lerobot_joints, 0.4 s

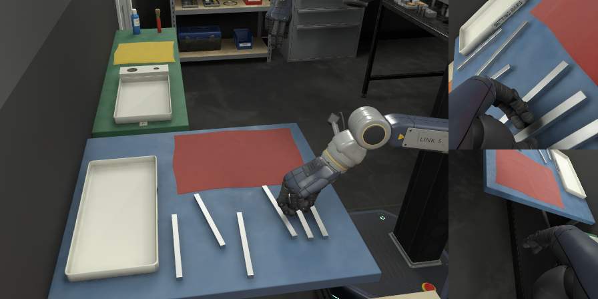R joints 88 70 -75 101 101 -84 -50, 394 -331 149, 0 0 -100, 51 86 0, 96, tips 15 -12 123, 24 105 124, 6 106 125, -10 40 66, -22 39 60. L joints 76 51 -82 91 44 -60 11, 524 358 16, 1 0 -100, -100 0 -1, 17, tips 15 -31 124, 24 -62 125, 6 -63 125, -10 -42 57, -22 -41 52. Torso joints 607. Base. Camera 777 1003 630, -11 -82 -56, -99 14 0
{"right_j1.pos": 88.4, "right_j2.pos": 69.7, "right_j3.pos": -74.7, "right_j4.pos": 101.0, "right_j5.pos": 100.8, "right_j6.pos": -84.1, "right_j7.pos": -49.5, "right_grip.pos": 100, "right_thumb_x.pos": 15.1, "right_thumb_y.pos": -12.3, "right_thumb_z.pos": 123.0, "right_index_x.pos": 23.9, "right_index_y.pos": 105.4, "right_index_z.pos": 124.4, "right_middle_x.pos": 6.1, "right_middle_y.pos": 106.3, "right_middle_z.pos": 125.3, "right_ring_x.pos": -10.1, "right_ring_y.pos": 40.0, "right_ring_z.pos": 65.9, "right_little_x.pos": -21.6, "right_little_y.pos": 39.1, "right_little_z.pos": 59.8, "left_j1.pos": 75.7, "left_j2.pos": 51.2, "left_j3.pos": -82.2, "left_j4.pos": 90.6, "left_j5.pos": 44.3, "left_j6.pos": -59.6, "left_j7.pos": 11.4, "left_grip.pos": 17, "left_thumb_x.pos": 14.9, "left_thumb_y.pos": -31.2, "left_thumb_z.pos": 124.0, "left_index_x.pos": 23.6, "left_index_y.pos": -62.3, "left_index_z.pos": 124.9, "left_middle_x.pos": 6.3, "left_middle_y.pos": -63.4, "left_middle_z.pos": 125.0, "left_ring_x.pos": -9.9, "left_ring_y.pos": -42.1, "left_ring_z.pos": 57.1, "left_little_x.pos": -22.1, "left_little_y.pos": -41.1, "left_little_z.pos": 51.7, "t1.pos": 606.9, "forward.pos": 0.0, "left.pos": 0.0, "turn_left.pos": 0.0}

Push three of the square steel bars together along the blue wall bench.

{"right_j1.pos": 88.4, "right_j2.pos": 69.8, "right_j3.pos": -74.6, "right_j4.pos": 101.1, "right_j5.pos": 100.9, "right_j6.pos": -84.1, "right_j7.pos": -49.5, "right_grip.pos": 100, "right_thumb_x.pos": 14.9, "right_thumb_y.pos": -12.0, "right_thumb_z.pos": 123.1, "right_index_x.pos": 23.1, "right_index_y.pos": 105.6, "right_index_z.pos": 124.2, "right_middle_x.pos": 6.0, "right_middle_y.pos": 106.3, "right_middle_z.pos": 125.3, "right_ring_x.pos": -10.2, "right_ring_y.pos": 40.0, "right_ring_z.pos": 65.9, "right_little_x.pos": -21.3, "right_little_y.pos": 39.2, "right_little_z.pos": 59.8, "left_j1.pos": 76.8, "left_j2.pos": 53.3, "left_j3.pos": -81.8, "left_j4.pos": 93.5, "left_j5.pos": 46.0, "left_j6.pos": -61.8, "left_j7.pos": 12.5, "left_grip.pos": 58, "left_thumb_x.pos": 14.8, "left_thumb_y.pos": -10.7, "left_thumb_z.pos": 124.1, "left_index_x.pos": 23.6, "left_index_y.pos": -83.1, "left_index_z.pos": 124.9, "left_middle_x.pos": 6.3, "left_middle_y.pos": -83.5, "left_middle_z.pos": 125.1, "left_ring_x.pos": -9.9, "left_ring_y.pos": -40.4, "left_ring_z.pos": 63.5, "left_little_x.pos": -21.3, "left_little_y.pos": -39.6, "left_little_z.pos": 56.6, "t1.pos": 606.2, "forward.pos": 0.0, "left.pos": 0.0, "turn_left.pos": 0.0}
